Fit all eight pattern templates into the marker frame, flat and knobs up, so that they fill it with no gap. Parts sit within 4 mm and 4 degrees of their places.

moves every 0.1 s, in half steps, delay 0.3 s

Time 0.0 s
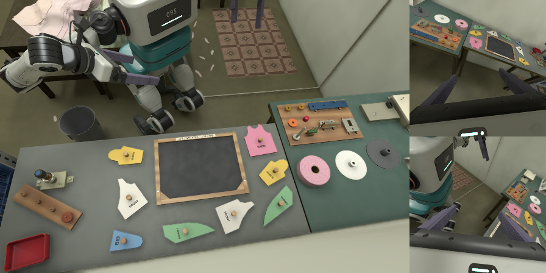C563 R461635374562564546568487428128e366639366 L551644447500567425417458463128e571652546

hold
B500500497
B500500488
B500500476
B500500465
R498500500 L500500498 B500500454
R498500500 B500500445
B500500438
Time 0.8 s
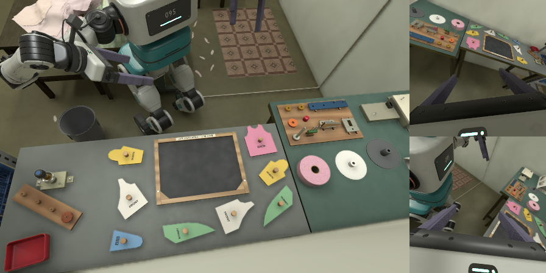C563 R454635373565564542563487423128e359639372 L549644440495567426415458469128e576652538

B500500432
B501500428
R498500500 L498500500 B501500425
B500500425
B500500427
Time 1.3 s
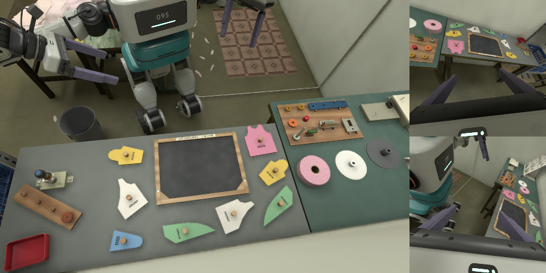C563 R432635375572564527544487411128e341639392 L539644420479567429410458488128e585652514

B500500430
B500500435
B500500442
B500500451
R502500500 B500500461
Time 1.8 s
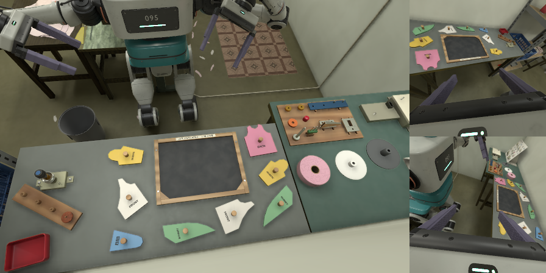C563 R404635385577564505518487402128e322639427 L520644397459567438410458514128e591652474

B500500471
B500500482
R502500498 L502500500 B502500494
B510500505
B524500514
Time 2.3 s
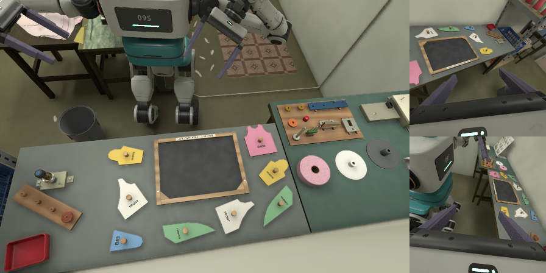C563 R391635394577564493502487401128e315639451 L507644388450567445414458528128e588652450

B539501521
B549501526
L502502498 B553501528
B552501527
B545501523
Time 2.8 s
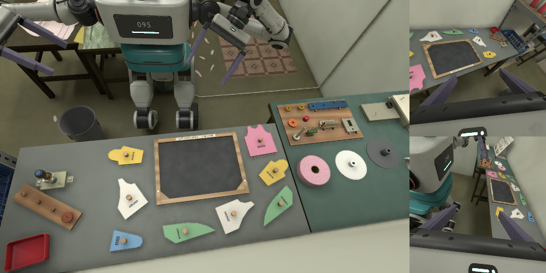C563 R396635375577564497507487401128e317639429 L512644375453567442412458523128e590652441

B534501518
B519501511
hold
hold
hold
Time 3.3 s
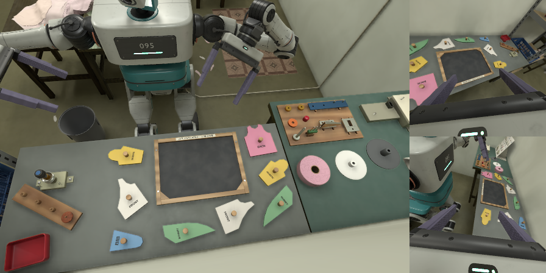C563 R405635349577564504515488402128e322639398 L520644358458567439411458516128e592653430

hold
hold
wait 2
L500500498
L500500496500502500500
L501498492500506500500
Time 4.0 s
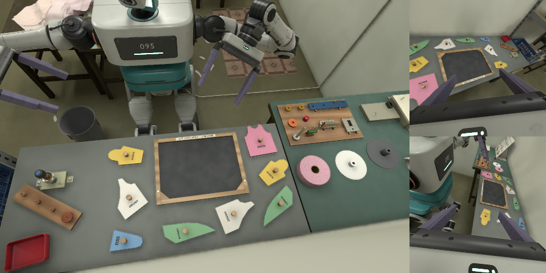C563 R405635349577564504515487402128e322639396 L520644359458567439411458516128e593653430

L501496486500508500500e499496492
L502496480498510500500
L504498474498512498500
L505498467498514498500
L509498463496516498500
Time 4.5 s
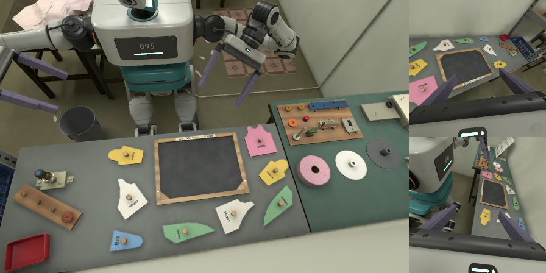C563 R405635349577564504515487402128e322639396 L521643356454566441412458522128e593652429

L515502457496516498500e499496484
L518508450496514498500e499492486
L524512448494514498500e499490492
L530516443492512497500e502490498
L537522441492510495500e502486498
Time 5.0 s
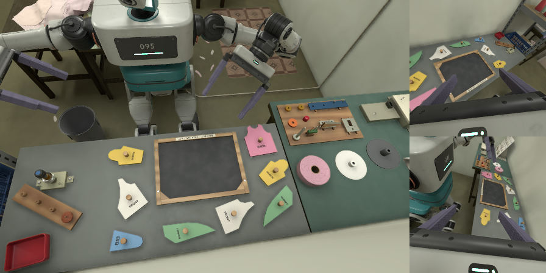C563 R405635349577564504515487402128e322639396 L524644346448566446415461534128e593650427

L547528438491508493500e502484498
L553534440491506491500e502484500
L560540443491506491500e502486500
L568546446491504489500e502486504
L572550450491502487500e502488502
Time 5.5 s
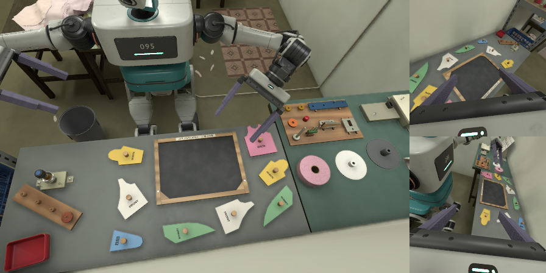C563 R405635349577564504515487402128e322639396 L534650330445565448418467546128e593647425

L575552458491500485500e500492500
L577552464491500485500e502492504
L576552472493500485500e502488504
L572546478495498482500e502490504
L567542485497498484500e502492502
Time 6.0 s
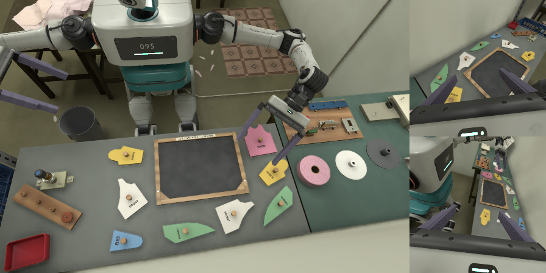C563 R405634349577564504515487402128e322639396 L554663316451567444416481551128e593644424

L561536489497498486500e500496502
L554532494497498488500e502496504
L542526497497500490500
L528516498497500492500
L516510499
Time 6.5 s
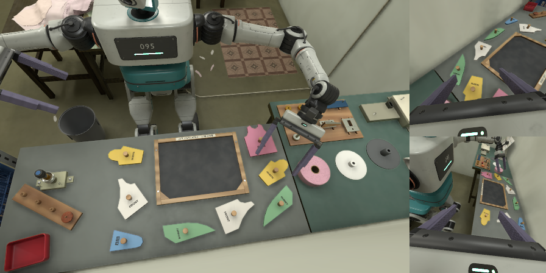C563 R405634349577564504515487402128e322639396 L573675311461571441414495552128e593641425

hold
hold
L500500500
hold
L500502500500500500460
L500510500500500500460
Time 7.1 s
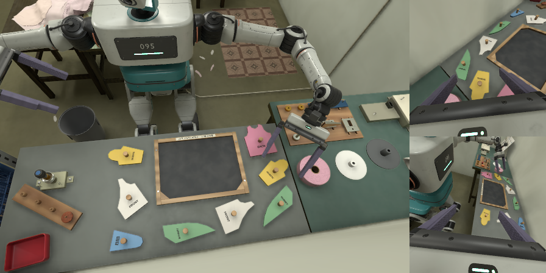C563 R405635349577564504515487402128e322639396 L578679311464571440414500551128e593641425

L500520500500500500460
L500528500
L500532500500500500460
L500534500500500500460
L500536502500500500477
L500538502
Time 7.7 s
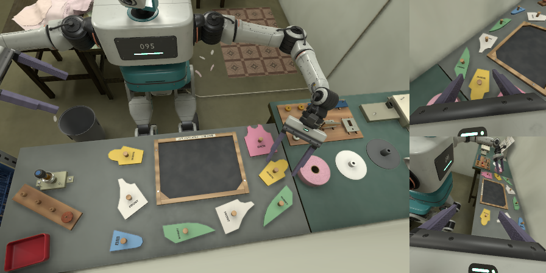C563 R405635349577564504515487402128e322639396 L578684311464571440414500551077e593642426

L500536500
L500530500
L500522500
L500512500
hold
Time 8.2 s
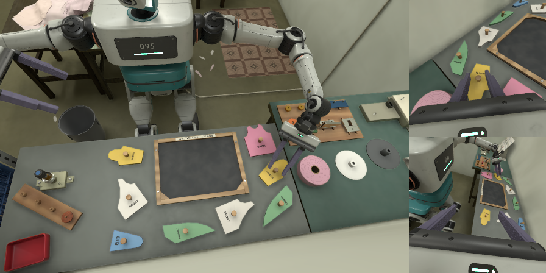C563 R405635349577564504515487402128e322639396 L578694311464571440414500551044e593644426

hold
L500500500502500500460
L500500500502500500460
L500500500500500498460
hold
hold
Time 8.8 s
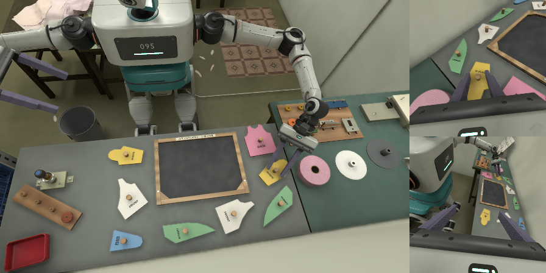C563 R405635349577564504515487402128e322639396 L578696311464572440414500552044e593644426

L500500500500500502477
hold
L500494500
L500484498
L496464498500496500500
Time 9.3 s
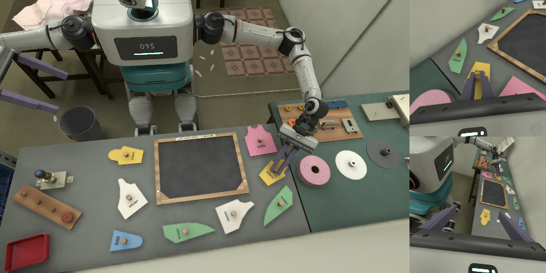C563 R405635349577564504515487402128e322639396 L578696311464572440414500551015e593644426

L490448499500494498500
L474450498500486498500
L457464495500476500500
L447482492500470502500
L443496492500468502500
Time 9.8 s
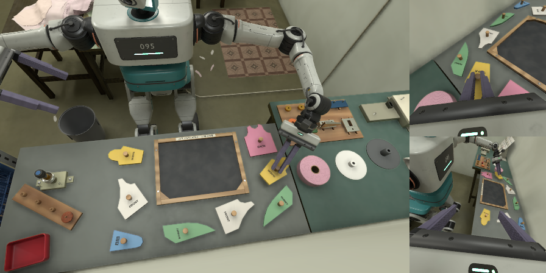C563 R405635349577564504515487402128e322639396 L577689311466572440413500549015e593643427

L439500495500468500500
L439500495500468500500
L439500493500466502500e495502458
L441500493500466502500e492500448
L441498493500466500500
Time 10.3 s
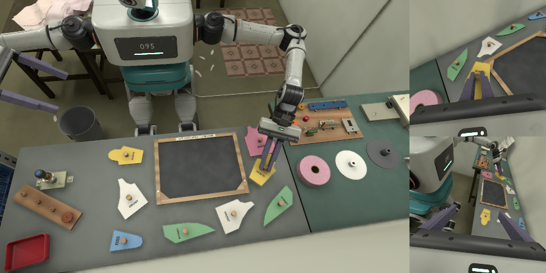C563 R405635349577564504515487402128e322639396 L563684309484572433403501524015e594642427

L441500493500464500500
L441500493500464500500
L443500494500466500500
L441500495498466500500
L441500495498466500500
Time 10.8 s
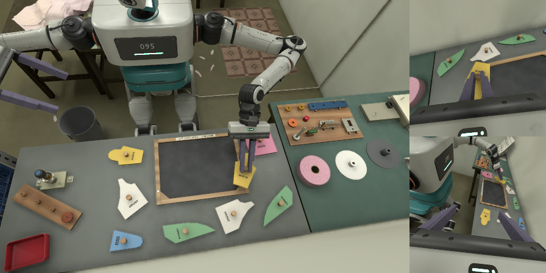C563 R405635349577564504515487402128e322639396 L544684307509572431401500488015e588644406

L445508494500468500500
L452518496500472500500e438506427
L466526499500480500500e454506452
L482530499500490500500
L494526500
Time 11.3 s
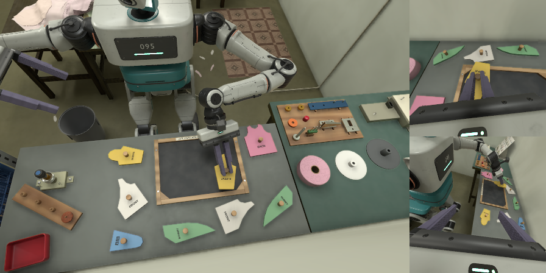C563 R405635349577564504515487402128e322639396 L530684305528572436408500460015e576646385

L500516500500500502500
L500506500
hold
hold
L500502502
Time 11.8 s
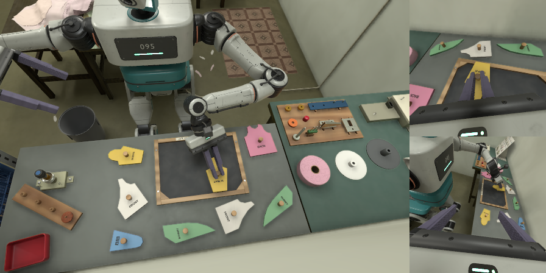C563 R405635349577564504515487402128e322639396 L525691305534572439413500451015e570649378

L500506502
L498508502
L498508502
L500510502
L500510500
L500508500
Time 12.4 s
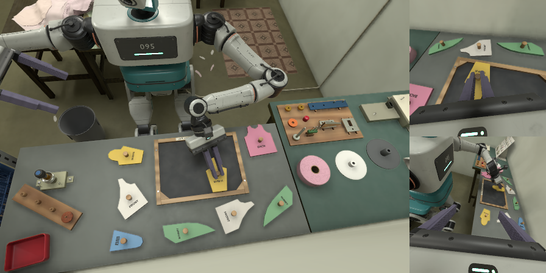C563 R405635349577564504515487402128e322639396 L525692305534572439413500451015e570649378

L500508498
L500506498
L500504498
L500502500
hold
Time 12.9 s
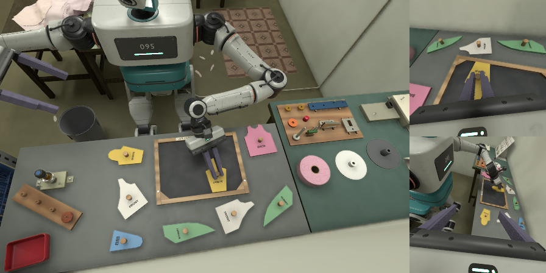C563 R405635349577564504515487402128e322639396 L525695305534572439413500451015e570651379

hold
hold
L500502500500498500529
hold
L500502500500500500500
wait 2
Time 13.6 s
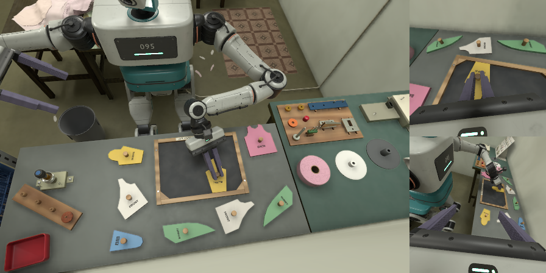C563 R405635349577564504515487402128e322639396 L525695305534572439413500451015e570651378

hold
L500498500
L500492500
L500482498
L503466492500498500500
L508454479498496498500
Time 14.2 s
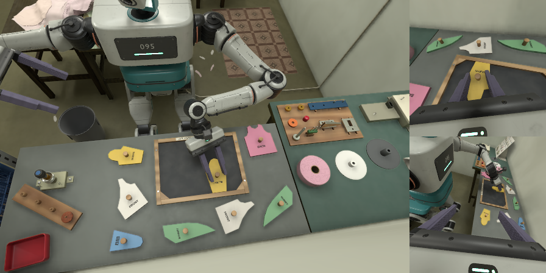C563 R405635349577564504515487402128e322639396 L525695305534572439413500451044e570651378

L518460454496488498500
L528474430494480496500
L537486411494478494500
L541496404492476495500
L539502409492476495500
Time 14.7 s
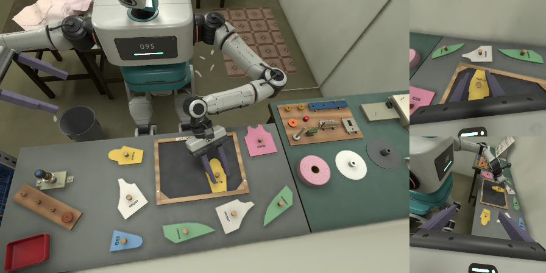C563 R405635349577564504515487402128e322639396 L528686298539570440417500445044e565647374

L534508419493480493500
L522514446494488494500
L512518473496494498500
L505516488
L500512496
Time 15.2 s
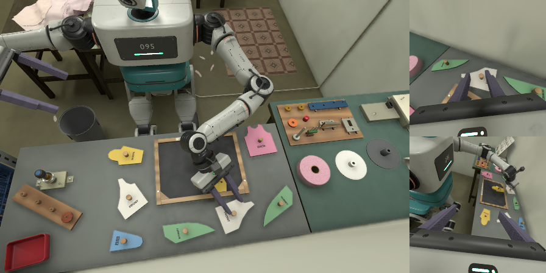C563 R405635349577564504515487402128e322639396 L538686274555565447430501429044e552647365

hold
hold
hold
L502508500
L502516502
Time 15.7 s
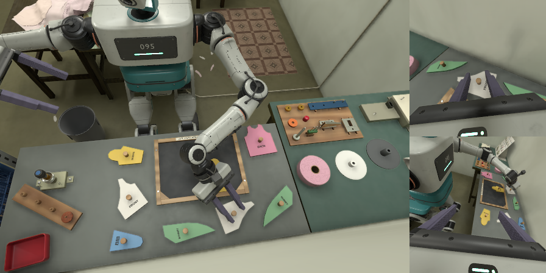C563 R405635349577564504515487402128e322639396 L539689272556564447431500427044e550648365

L500522502
L500524500
L500522500
L500518500
L500510500
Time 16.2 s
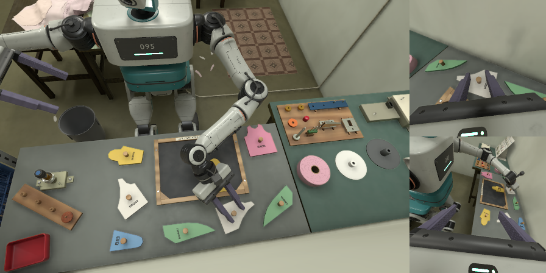C563 R405635349577564504515487402128e322639396 L539692272556564447431500428044e551650365

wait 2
L500500500500500500460
L500500500500500500460
L500500500500500500460
hold
L500500500500500500468
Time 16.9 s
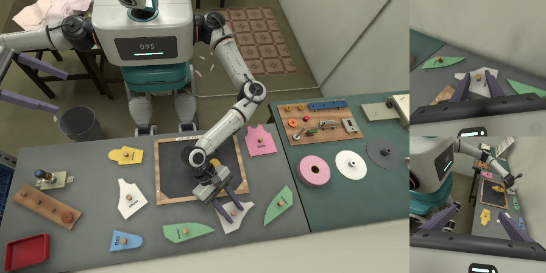C563 R405635349577564504515487402128e322639396 L539696272556564447431500428044e551651365

hold
L500498500
L500492500
L498482500
L496462502500502500500
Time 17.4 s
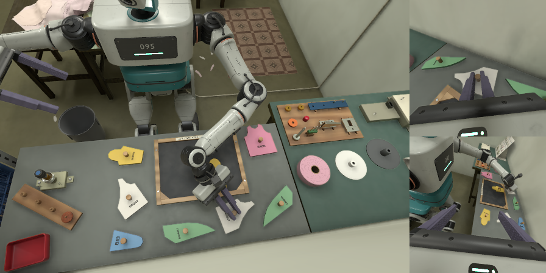C563 R405635349577564504515487402128e322639396 L539696272556564447431500428016e551651365

L493448507500506500500e514472505
L481454518500516500500e529470512
L470466526500526500500e540484521
L464484531500532500500e544498527
L463494535500534500500
